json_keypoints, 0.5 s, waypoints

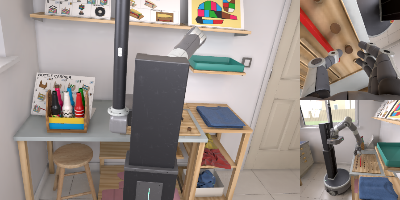R 442 48 64, -12 6 -99, -91 40 14, 44, tips 0 -35 176, 30 33 178, 0 33 178, -30 32 178. Base. Camera -971 51 814, 92 -2 -38, 1 -100 9
{"arm": {"points": [457.2, 40.8, 182.8, 471.7, 35.0, 59.5, 413.2, 60.6, 68.3], "thumb": [0.0, -35.1, 176.4], "index": [30.3, 32.6, 178.1], "middle": [0.0, 32.7, 177.8], "ring": [-30.3, 32.4, 178.0]}, "base": [0.0, 0.0, 0.000]}

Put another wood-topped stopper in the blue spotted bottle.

{"arm": {"points": [457.2, 42.8, 156.8, 471.3, 37.1, 33.6, 413.5, 62.5, 42.3], "thumb": [0.0, -35.9, 176.3], "index": [30.3, 32.9, 178.0], "middle": [0.0, 32.8, 177.8], "ring": [-30.3, 32.7, 178.1]}, "base": [0.2, 0.0, -0.001]}
